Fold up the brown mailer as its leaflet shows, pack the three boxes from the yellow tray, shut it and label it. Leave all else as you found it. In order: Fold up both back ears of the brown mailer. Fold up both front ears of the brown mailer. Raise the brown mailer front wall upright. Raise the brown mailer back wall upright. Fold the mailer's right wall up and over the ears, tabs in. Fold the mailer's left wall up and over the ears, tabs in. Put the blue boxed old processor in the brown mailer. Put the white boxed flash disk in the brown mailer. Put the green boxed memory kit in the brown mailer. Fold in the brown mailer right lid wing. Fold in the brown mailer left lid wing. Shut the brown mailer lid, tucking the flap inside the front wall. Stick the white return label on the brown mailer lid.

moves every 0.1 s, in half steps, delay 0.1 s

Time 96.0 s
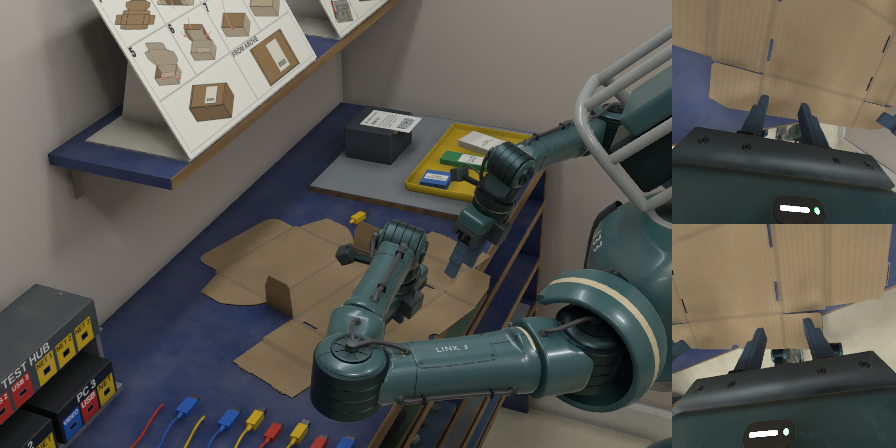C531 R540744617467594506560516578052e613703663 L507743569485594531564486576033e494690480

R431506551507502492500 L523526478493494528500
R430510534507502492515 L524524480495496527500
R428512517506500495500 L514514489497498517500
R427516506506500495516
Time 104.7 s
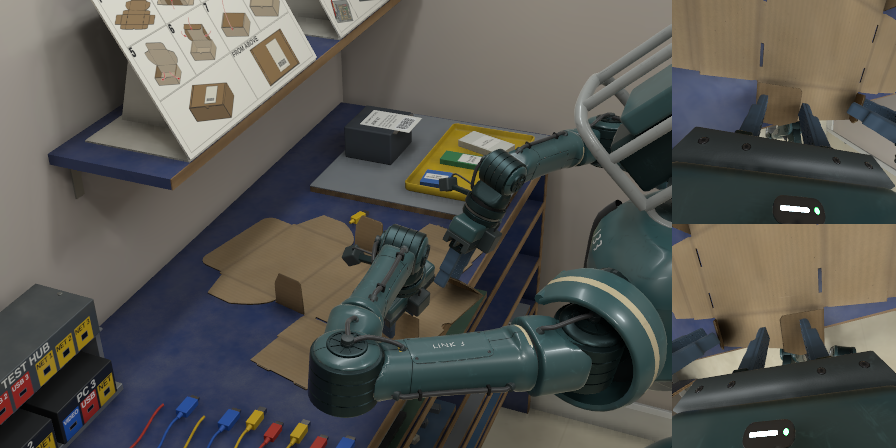C531 R537744610461592496552526581044e613705663 L510742576495592538566474571045e494690482

R491502560515510486500 L484514461486488522500
R450502562511506490511 L509522473491492527476
R430506547507502492500 L524526480492496528500
R427510533507500492515 L524524482494496525500e494492534
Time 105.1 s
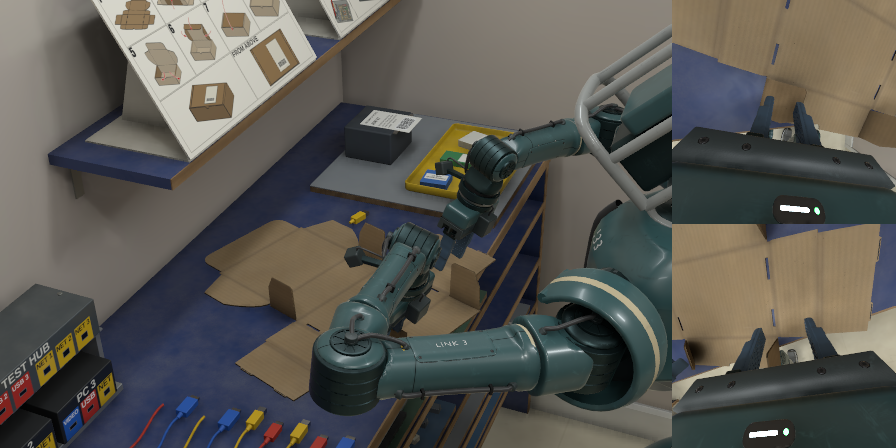C531 R533744623470595507559513580062e608703661 L508745568476593528562492578020e494689484

R427512515506500495500 L514514489496498515500
R428516503506502495516e438492463 L505504496
R429520494506502495500e438490459 L502500499500500500500
R429522492506500495516e437500453
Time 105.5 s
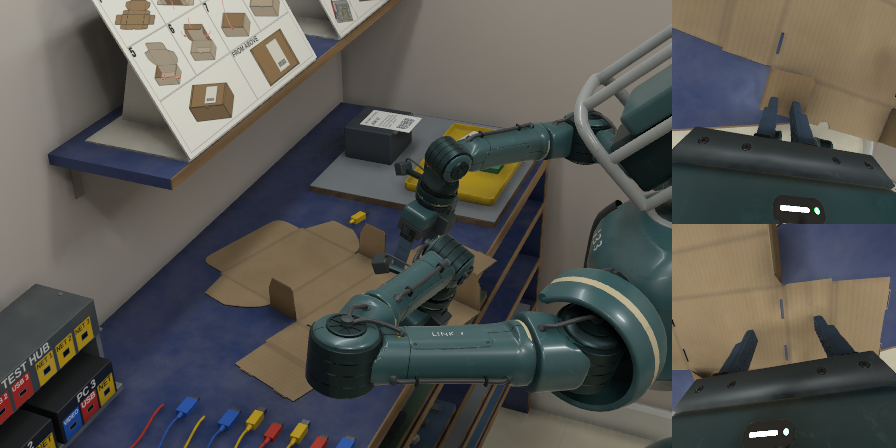C531 R520747626475596511560507580084e599702656 L511748566467591526562500579018e493688487

R430526489506500495500e436504446 L500502500500500500500
R436528487505502496500
R460530490504500498500
R487534495
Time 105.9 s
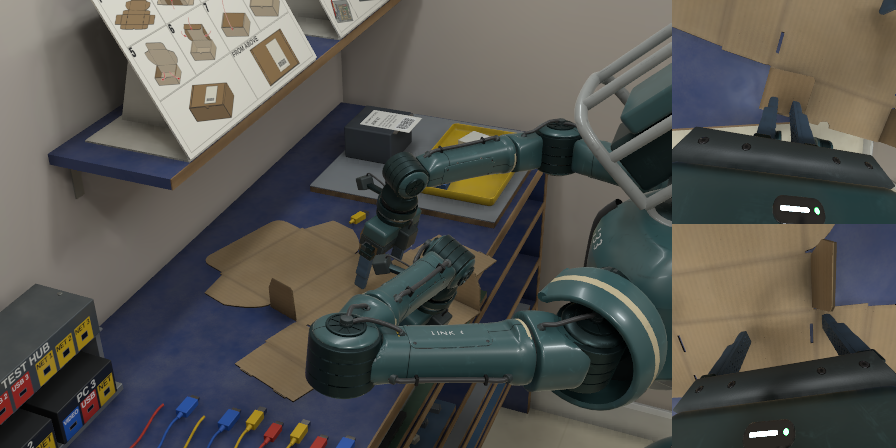C531 R504753624480597515561500580100e584703643 L511748566467591526562500579018e493688487

R498534501
R500534500
R500536500 L498502501
hold
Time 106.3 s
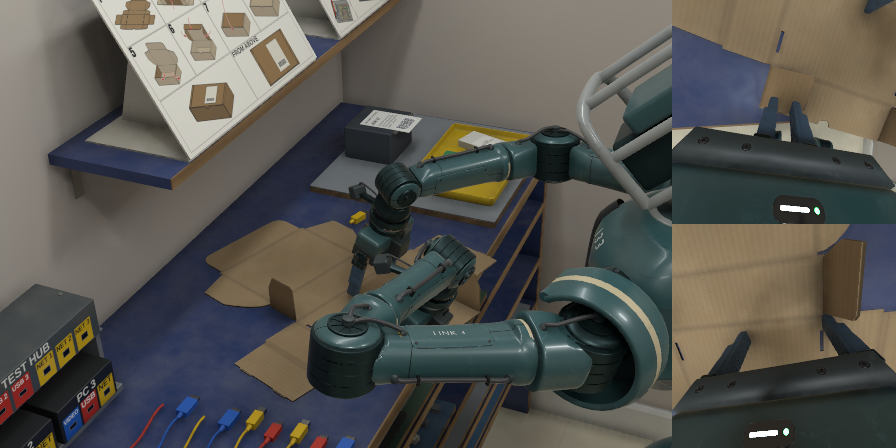C531 R503755624479596517560499580100e584704643 L511748566467591526562500579018e493688487

hold
hold
hold
L495502503
hold
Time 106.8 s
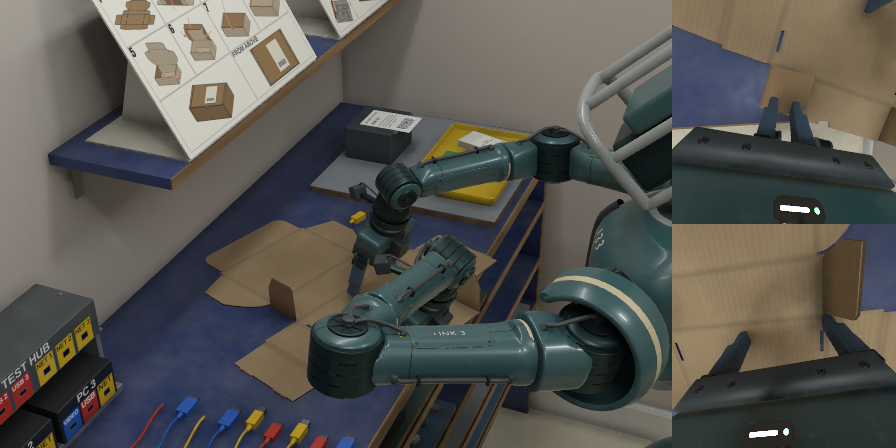C531 R503755624479596517560499580100e584704643 L511748566467591526562500579018e493688487

L495502503
hold
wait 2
L490484498500504500505
L485468492500508500513
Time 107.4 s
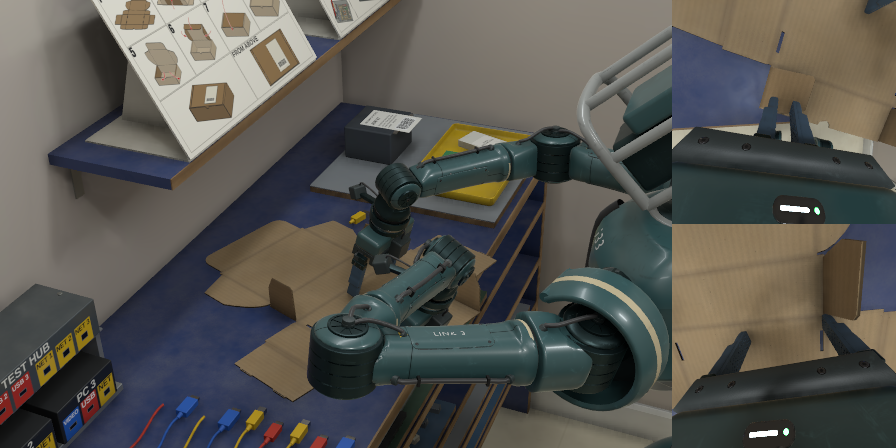C531 R503755624479596517560499580100e584704643 L511747566467591526562500578018e493687486

L485460487500508500500
L488462484500508500511
L486464480500508500500
L485468478497508499500
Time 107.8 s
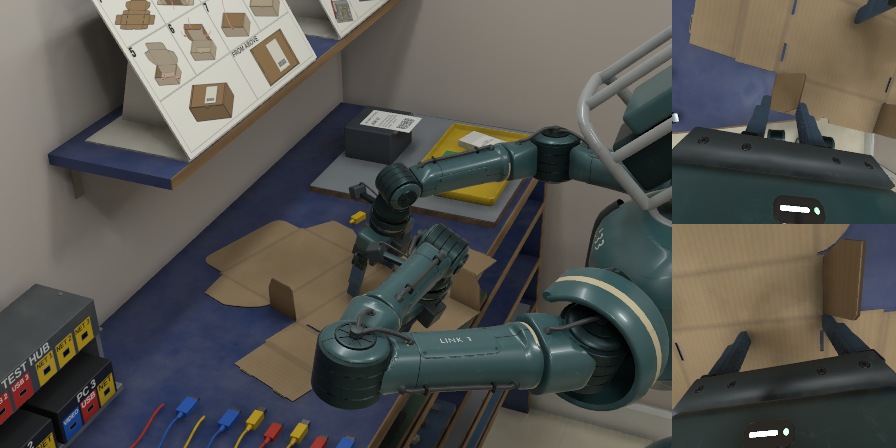C531 R503755624479596517560499580100e584704643 L509738562468590529567500574040e496686477

L489482487
L495496498500502500500
hold
hold
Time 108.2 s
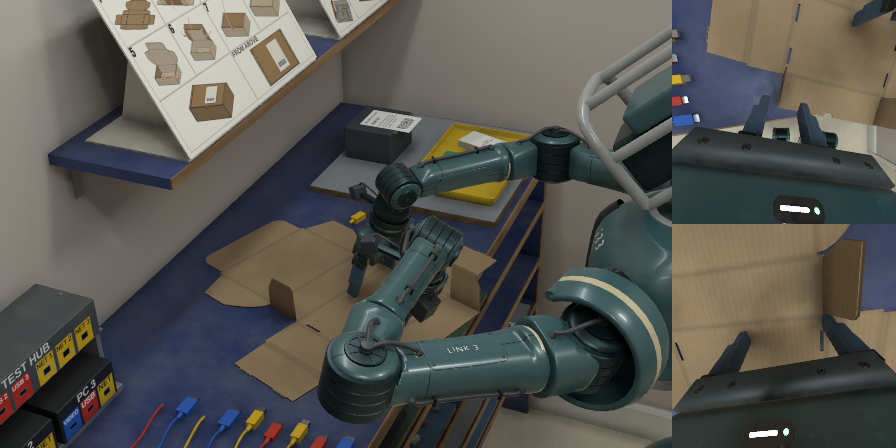C531 R503755624479596517560499580100e584704643 L507735560469590529569500572040e497685474

hold
hold
R500522500 L492524502499500498497
R500506500 L488548499
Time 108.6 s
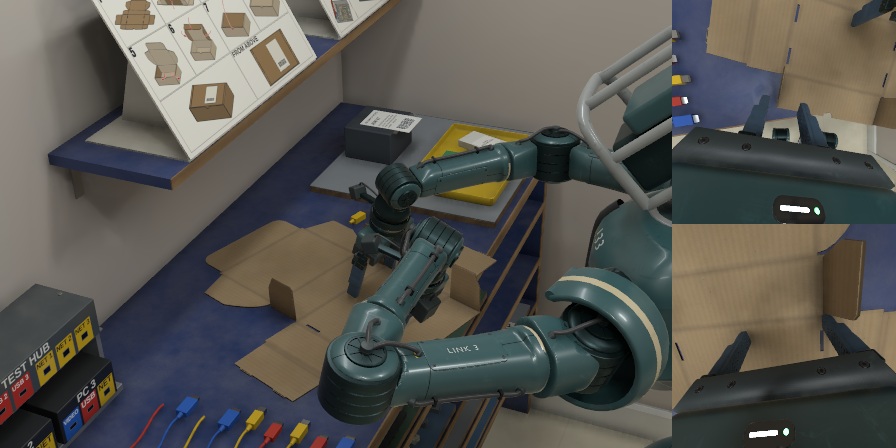C531 R503755624479596517560499580100e584704643 L507735560469590530569500572039e497686474

R499494498 L489560501500500500497
R499484498 L495558503
R502484499 L498538501500500500497
R500492500
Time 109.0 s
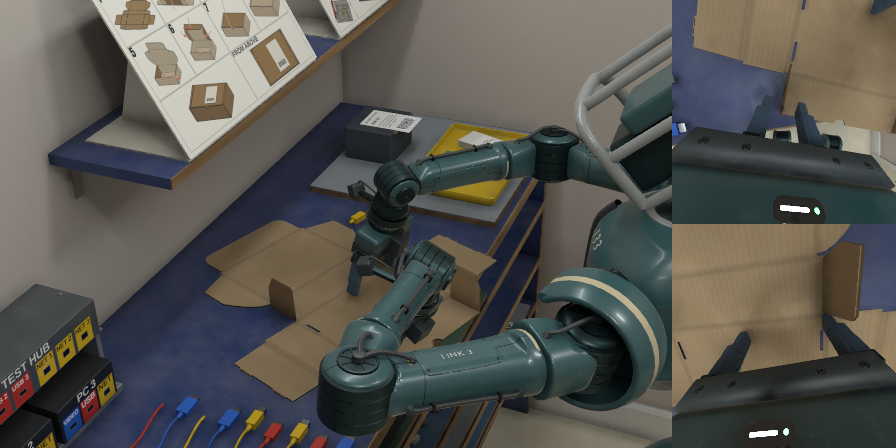C531 R503753624479597516560500580100e584703643 L505747560470591529569500572031e496691474

R500498500 L500502500500500500497
hold
L500500500500500500497
hold
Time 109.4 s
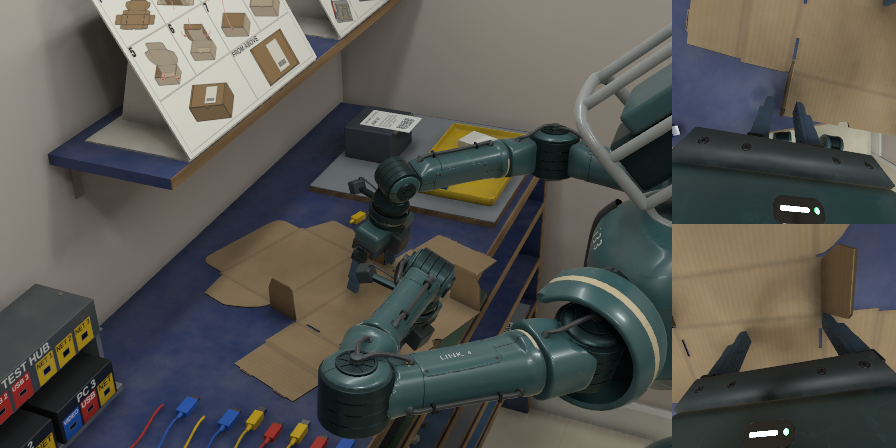C531 R503753624479597516560500580100e584703643 L505748560470591529569500572025e496691474

L500500500500500500497
hold
L500500500500500500497
hold
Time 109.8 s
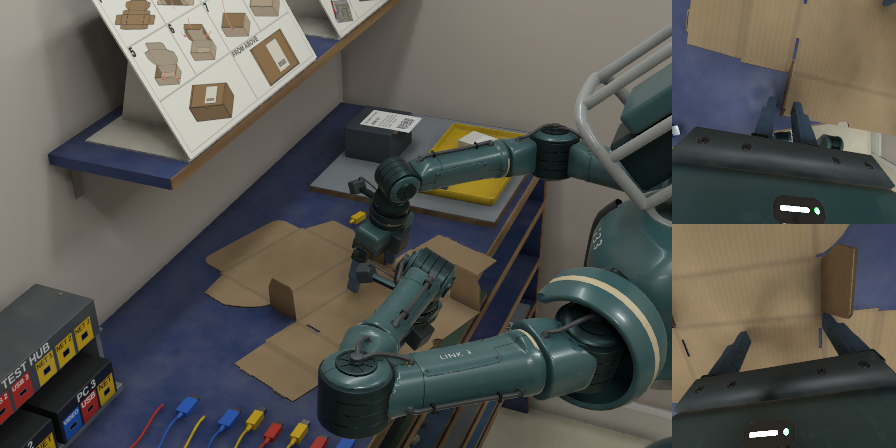C531 R503753624479597516560500580100e584703643 L505748560470591529569500572022e496691474

L500502500500500500497
hold
L500502500500500500497
L500500500
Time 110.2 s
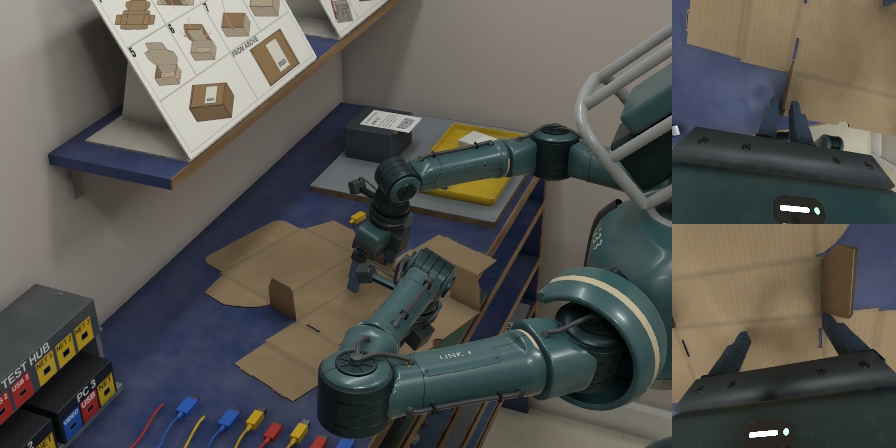C531 R503753624479597516560500580100e584703643 L505748560470591529569500572016e496691474

L500500500500500500497
hold
L500500500500500500497
hold
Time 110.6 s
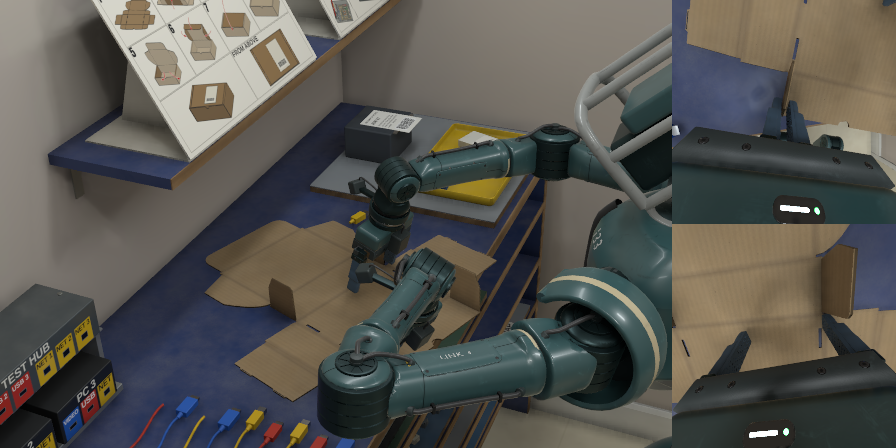C531 R503753624479597516560500580100e584703643 L505748560470591529569500572005e496691474

L500500500500500500497
hold
hold
L503500501500500500507
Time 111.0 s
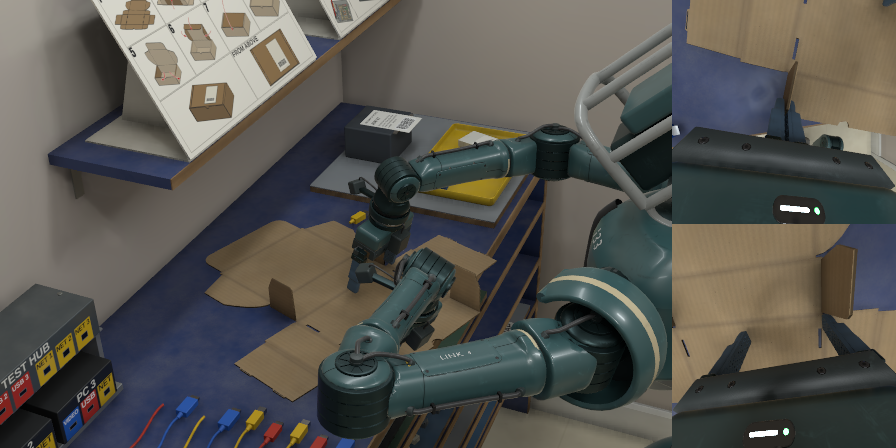C531 R503753624479597516560500580100e584703643 L505748560470591529569500572002e496691474

R498500496 L508500503500496500500
R497500495500498500500 L512500506500492500500e494488520
R498500492500496500500 L518500509500488500500
R497500490500496500500 L521500512500484500500
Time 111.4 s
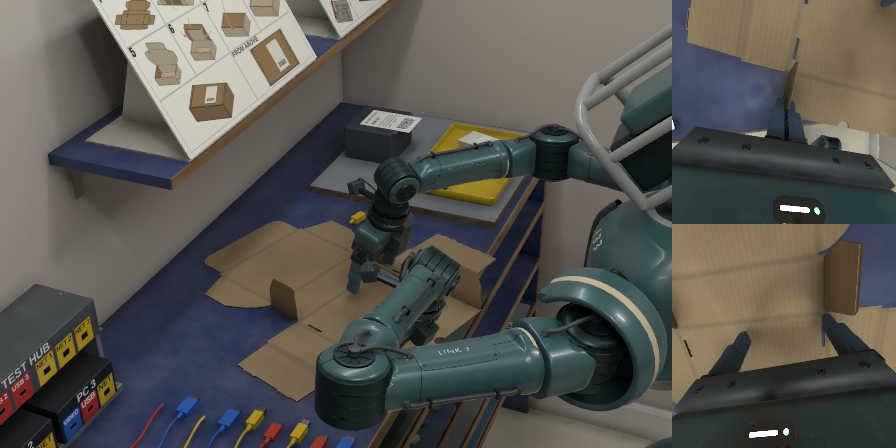C531 R503753623479597515559500581100e583703643 L508748561468591527565500576003e495689478

R497500490500496500500 L520500510500484500500
R498502492500496500500 L518500509500488500500
R500506496 L512500507500492500500
R501510497 L506500504
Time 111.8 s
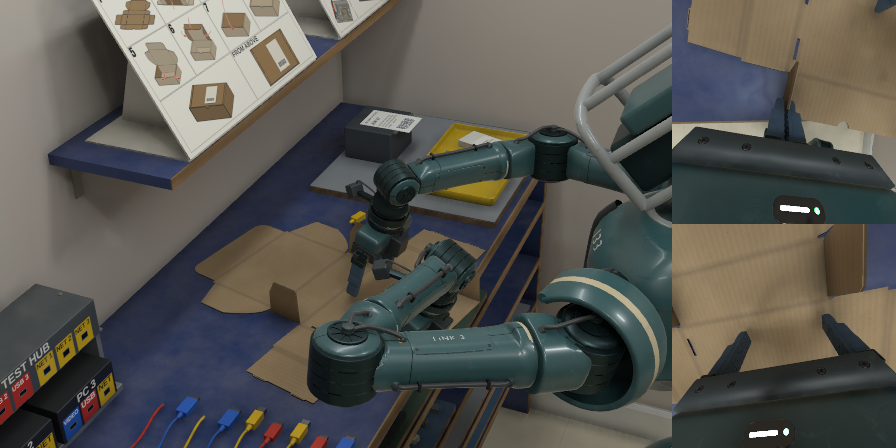C531 R503753621479597515557500582100e583704642 L511748563465591524558500582003e493688486

R501516497
R500524500e500504500
R500528500
R501534502
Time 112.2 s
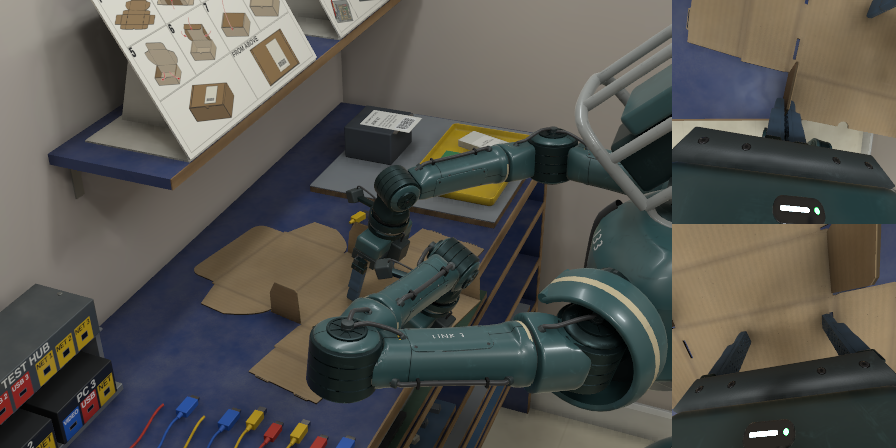C531 R503755620478596515557500582100e583704642 L512748563465591524557500582003e493688486

R501536502
hold
hold
L495492503497500495500
L487482506492502488500
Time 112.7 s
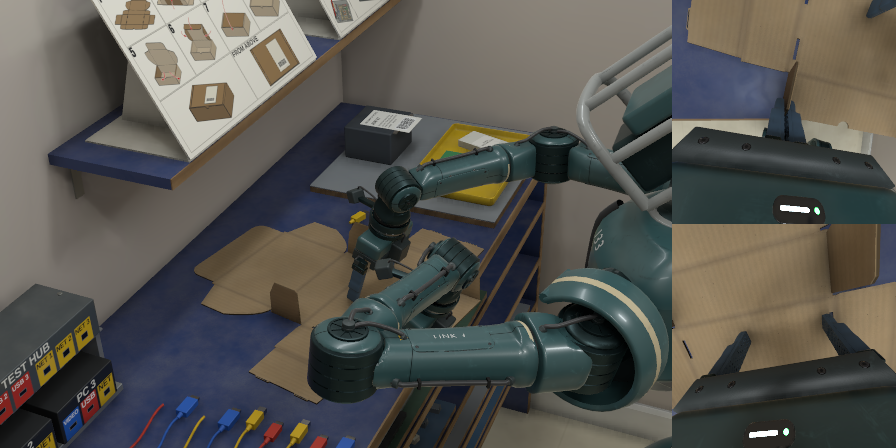C531 R503755620478596516557500582100e583704642 L512748563466591524558500582003e493688486

L479474512489502486500
L475472517490502489500
L470476521499500498500
L464480526507500510500
